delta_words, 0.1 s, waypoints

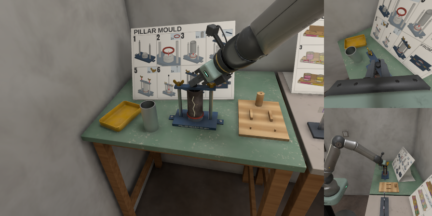R 72 302 567, -53 65 54, 71 0 70, 15. Camera 460, -6 57 82, 99 11 0

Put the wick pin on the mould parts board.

R right 0 tipaway 0 close 15
